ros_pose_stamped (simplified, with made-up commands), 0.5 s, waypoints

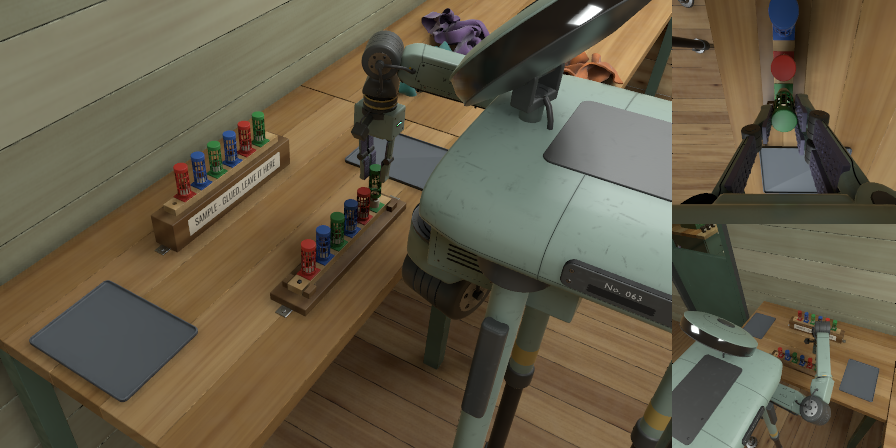R 493 -239 127, 0 0 -100, 100 0 0, 25. Base. Camera -26 730 882, 41 -65 -63, -84 -54 1
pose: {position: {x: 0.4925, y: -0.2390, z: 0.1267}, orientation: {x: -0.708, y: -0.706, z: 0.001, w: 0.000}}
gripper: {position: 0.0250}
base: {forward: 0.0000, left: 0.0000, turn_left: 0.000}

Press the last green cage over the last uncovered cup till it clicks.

pose: {position: {x: 0.4923, y: -0.2391, z: 0.1144}, orientation: {x: -0.707, y: -0.707, z: -0.001, w: -0.002}}
gripper: {position: 0.0160}
